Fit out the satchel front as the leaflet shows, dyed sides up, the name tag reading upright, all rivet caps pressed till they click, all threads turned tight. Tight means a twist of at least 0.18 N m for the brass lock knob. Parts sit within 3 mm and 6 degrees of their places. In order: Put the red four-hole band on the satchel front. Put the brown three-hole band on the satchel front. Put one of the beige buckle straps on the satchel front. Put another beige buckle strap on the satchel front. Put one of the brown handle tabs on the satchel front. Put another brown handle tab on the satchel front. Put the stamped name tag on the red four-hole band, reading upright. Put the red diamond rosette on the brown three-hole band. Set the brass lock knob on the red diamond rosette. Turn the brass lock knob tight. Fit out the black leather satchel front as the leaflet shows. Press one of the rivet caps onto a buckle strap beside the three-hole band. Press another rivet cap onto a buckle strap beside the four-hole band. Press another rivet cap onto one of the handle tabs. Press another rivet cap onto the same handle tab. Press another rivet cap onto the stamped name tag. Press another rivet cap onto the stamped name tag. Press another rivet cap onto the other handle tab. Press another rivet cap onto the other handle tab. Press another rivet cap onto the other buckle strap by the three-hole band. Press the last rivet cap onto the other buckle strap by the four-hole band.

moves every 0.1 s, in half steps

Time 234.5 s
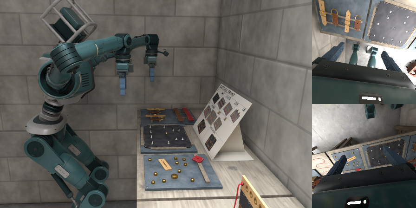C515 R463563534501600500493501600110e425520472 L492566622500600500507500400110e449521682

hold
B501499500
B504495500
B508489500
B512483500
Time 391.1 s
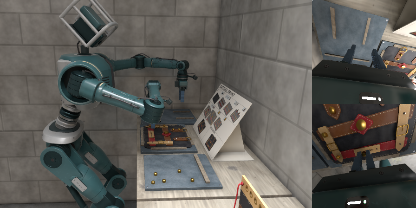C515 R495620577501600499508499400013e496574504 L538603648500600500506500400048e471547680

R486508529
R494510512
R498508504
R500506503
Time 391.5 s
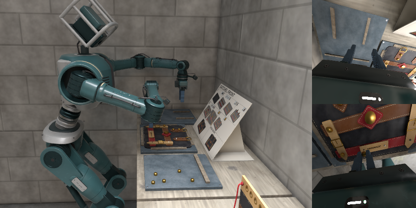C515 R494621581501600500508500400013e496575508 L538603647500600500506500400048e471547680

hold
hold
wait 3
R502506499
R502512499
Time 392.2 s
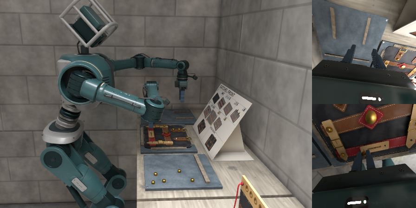C515 R494622581501600500508500400013e496576508 L538603647500600500506500400048e471547680

R500516497
R500516500
R500512500
R500510500
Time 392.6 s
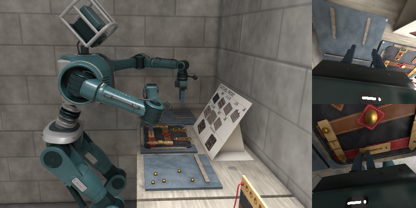C515 R494625581501600500508500400013e496577507 L538603647500600500506500400048e471547680

R500508500
R500508500
hold
hold
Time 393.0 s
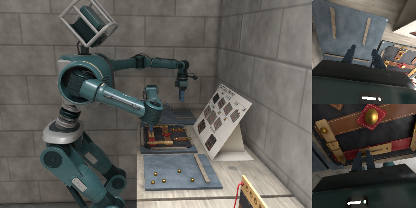C515 R494627581501600500508500400013e495578507 L538603648500600500506500400048e471547680

hold
R500506500
R500510500
R500510500
R500512500
R500506500
R500502500
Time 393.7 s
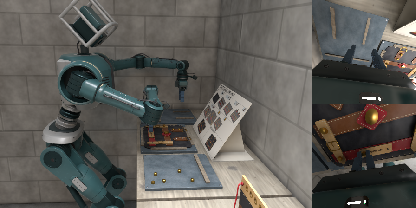C515 R494627581501600500508500400013e495578507 L538603647500600500506500400048e471547680

R500498500
R500494500
hold
hold
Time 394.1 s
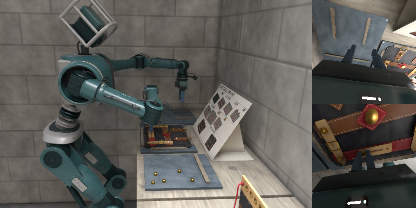C515 R494627581501600500508500400013e495578507 L538603648500600500506500400048e471547680

hold
hold
hold
R500498500500500500511
hold
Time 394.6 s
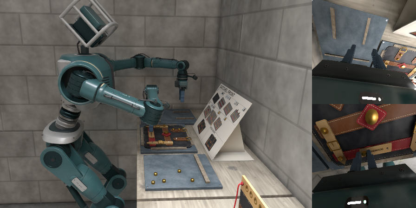C515 R494626581501600500508500400022e495578507 L538603647500600500506500400048e471547680

hold
hold
R500488497
R500468497
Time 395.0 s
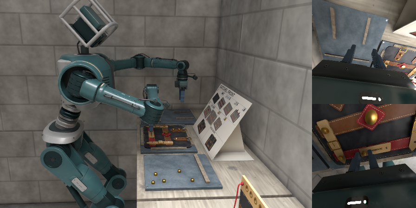C515 R494625581501600500508500400024e495577507 L538603647500600500506500400048e471547680

R508462473
R522474431
R534488395500500500504
R538496383
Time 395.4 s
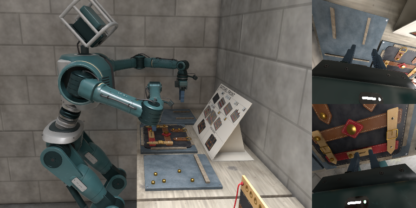C515 R499620565501600500508500400028e495574494 L538603647500600500506500400048e471547680

R537500382
R538500380
R539500378
R538502380
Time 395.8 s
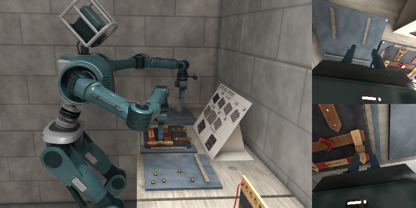C515 R507620539501600500508500400028e486571471 L538603647500600500506500400048e471547680

R538502380e442472414
R538500380
R537500379
R538500380
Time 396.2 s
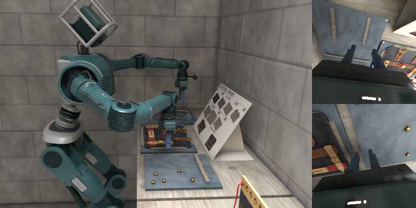C515 R514620514501600499508499400028e473565454 L538603647500600500506500400048e471547680

R538500380
R538500380
R534504388
R531510405
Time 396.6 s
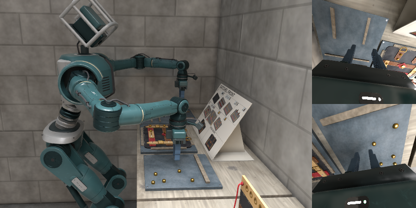C515 R522620489500600499508499400028e462562446 L538603647500600500506500400048e471547680

R522514433
R510520466
R503518490
R502512499
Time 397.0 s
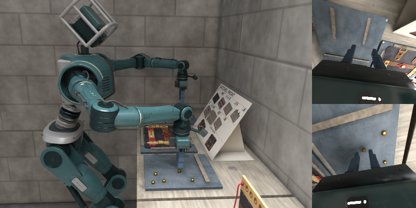C515 R524624483500600499508499400028e460562445 L538603648500600500506500400048e471547680

R500506500502502499500
hold
R500500500
hold
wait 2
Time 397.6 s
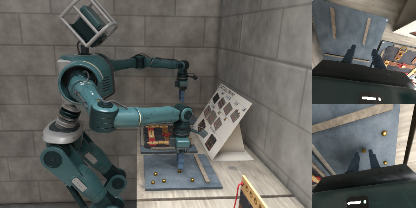C515 R524624482501600500507500400028e460562445 L538603648500600500506500400048e471547680

R498514501
R498526501
R498530501
R500524500
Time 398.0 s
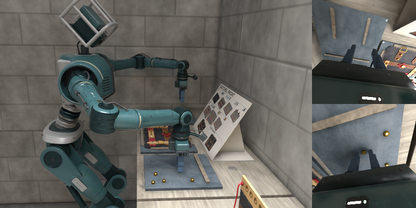C515 R524628483501600500507500400028e460564445 L538603647500600500506500400048e471547680

R500514500
hold
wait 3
R498500501
hold
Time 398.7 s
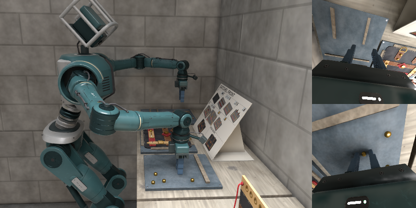C515 R524630483501600500507500400028e460564445 L538603647500600500506500400048e471547680

hold
hold
R500500500500500500479
hold
hold
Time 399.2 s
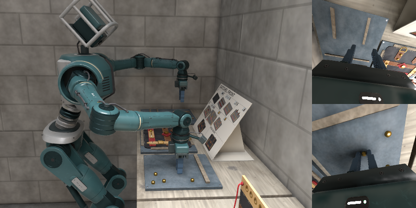C515 R524630483501600500507500400015e460564445 L538603647500600500506500400048e471547680

hold
hold
hold
R501488502
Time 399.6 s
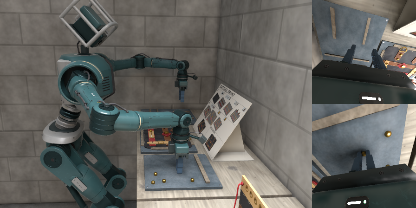C515 R524630483501600500507500400013e460564445 L538603647500600500506500400048e471547680

R501468502
R494454519
R482450547
R472460578e522488511
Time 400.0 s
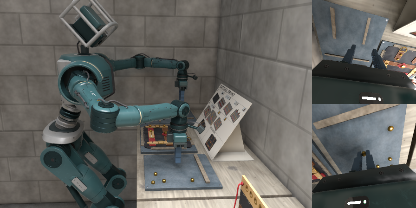C515 R521621490501600500507500400013e460562445 L538603647500600500506500400048e471547680

R463480601e534498520
R459496616
R454502620
R456500619
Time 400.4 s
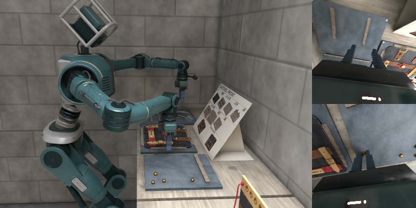C515 R513619514501600500507500400013e469564451 L538603647500600500506500400048e471547680

R456500619500500503500
R458500617
R456500619
R456500619
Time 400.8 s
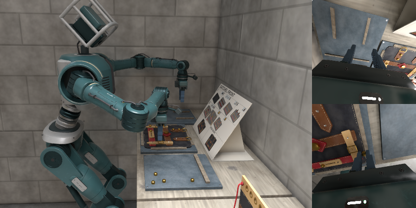C515 R504619539500600500507499400013e482569465 L538603647500600500506500400048e471547680

R458500617
R459500609
R465500593500498500500
R477502568
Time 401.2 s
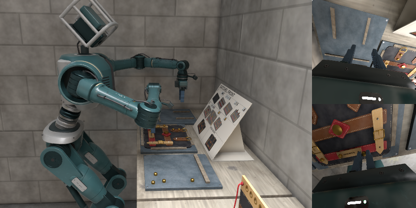C515 R496620561501600499508499400013e492573485 L538603648500600500506500400048e471547680

R487508541
R493510517
R496510505
hold
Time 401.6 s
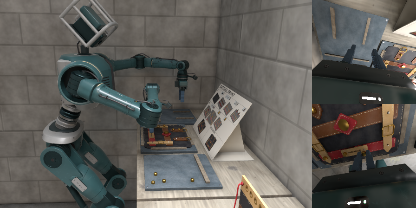C515 R495622565501600500508500400013e493575491 L538603647500600500506500400048e471547680

hold
hold
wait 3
R502508499
R502514499
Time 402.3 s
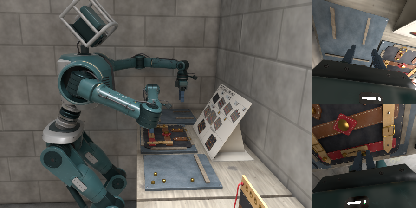C515 R495623565501600500508500400013e493575491 L538603648500600500506500400048e471547680

R502516499
R500514500
R499514498
R499512498
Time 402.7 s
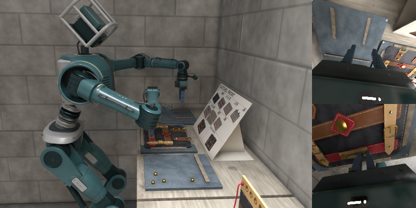C515 R495626564500600500508500400013e493577490 L538603648500600500506500400048e471547680

R500508500
R500506500
R500504500
hold
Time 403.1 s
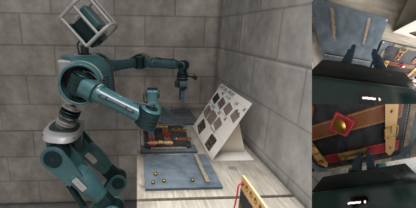C515 R495627564500600500508500400013e492577490 L538603648500600500506500400048e471547680

hold
R500506500
R500510500
R500512500
hold
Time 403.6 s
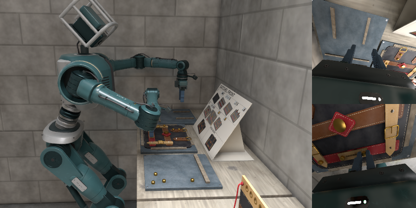C515 R495627564501600500508500400013e492578490 L538603647500600500506500400048e471547680

R502508499
R502504499
R502500499
R503496500
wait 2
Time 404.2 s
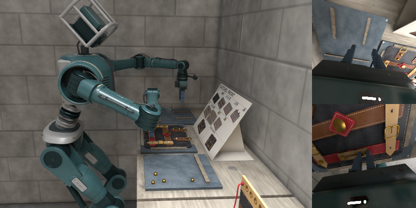C515 R495627564500600500508500400013e492578490 L538603647500600500506500400048e471547680

R500496500
hold
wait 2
R500498500500500500511
hold
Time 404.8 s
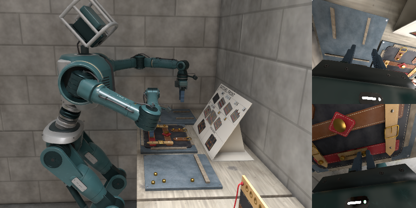C515 R495627564501600500508500400018e492577490 L538603647500600500506500400048e471547680

hold
hold
R499490498
R500470497
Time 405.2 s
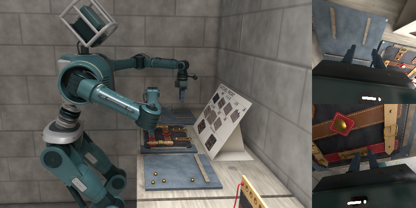C515 R495625564500600500508500400024e492577490 L538603647500600500506500400048e471547680

R502462472
R505472431
R507488395500502500504e463474399
R508496379
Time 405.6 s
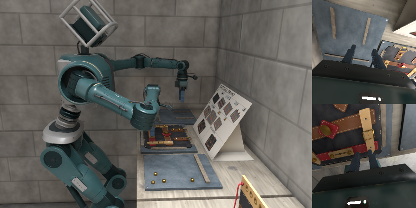C515 R496620548501600500507500400028e489572477 L538603647500600500506500400048e471547680

R511500375
R511500375
R509500377
R508500375
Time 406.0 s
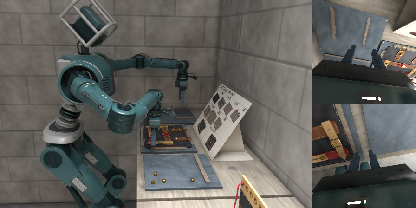C515 R498620521501600500507500400028e472567454 L538603647500600500506500400048e471547680

R509502377
R511502375500500500500
R511500375
R509500374
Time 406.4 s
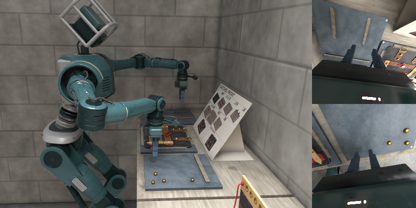C515 R499620495500600500507500400028e452560440 L538603647500600500506500400048e471547680

R509504387499500498500
R508510404
R505516433
R503520466
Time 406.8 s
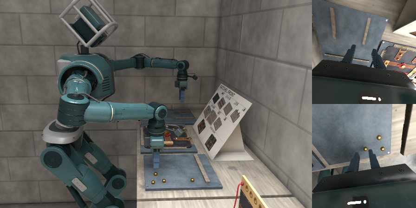C515 R500622477501600500508500400028e439554436 L538603647500600500506500400048e471547680

R500518490
R500512497
hold
R500502500
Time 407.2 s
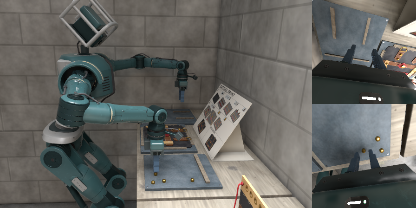C515 R501624476501600500507499400028e439555436 L538603648500600500506500400048e471547680

hold
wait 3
R498514501
R497526502
R498530501
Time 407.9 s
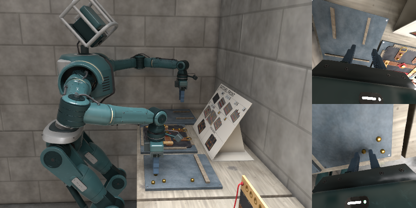C515 R500627476501600500508500400028e439555436 L538603647500600500506500400048e471547680

R500524500
R500514500
hold
hold
R500498500500500500479
